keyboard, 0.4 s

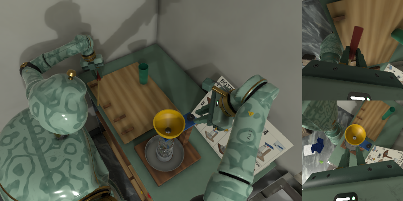R 162 574 364, -42 87 26, 26 -16 95, 20. L -265 901 824, 20 97 -14, 97 -18 16, 19. Base. Camera 1845, 2 80 59, 100 -2 0

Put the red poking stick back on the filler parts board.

L> a36 f64 w21 i4 q19 j10 x19
